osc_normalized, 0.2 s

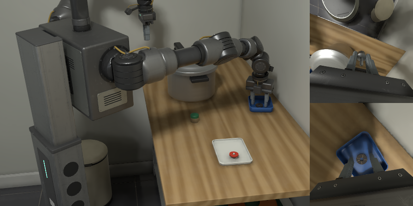R 737 -259 840, 16 6 -99, 42 -91 1, 47. L 490 232 1084, 0 -1 -100, 40 92 -1, 25. Base. Camera -587 -1302 1702, 52 72 -46, 80 -60 -4

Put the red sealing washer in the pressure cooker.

[-0.014, -0.009, 0.204, 0.000, 0.000, 0.000, 0.15, 0.000, 0.000, 0.000, 0.000, 0.000, 0.000, 1.00, 0.000, 0.000, 0.000]
